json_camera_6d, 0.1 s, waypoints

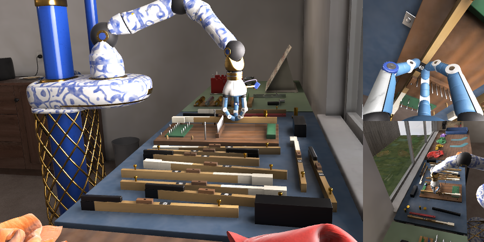R 203 -12 1405, 5 96 28, -25 28 -93, 6, tips 0 -15 145, 6 7 142, -5 7 142. Base. Camera 1137, -5 -97 -23
{"arm": {"position": [0.203, -0.012, 1.405], "rotation": [0.968, 0.022, -0.250, -0.246, 0.283, -0.927], "gripper": 0.006, "thumb": [0.000, -0.015, 0.145], "index": [0.006, 0.007, 0.142], "middle": [-0.005, 0.007, 0.142]}, "base": [0.000, 0.000, 0.000]}

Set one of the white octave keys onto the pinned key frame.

{"arm": {"position": [0.202, -0.014, 1.405], "rotation": [0.970, 0.019, -0.242, -0.238, 0.283, -0.929], "gripper": 0.000, "thumb": [0.000, -0.012, 0.143], "index": [0.003, 0.005, 0.140], "middle": [-0.003, 0.005, 0.140]}, "base": [0.000, 0.000, 0.000]}
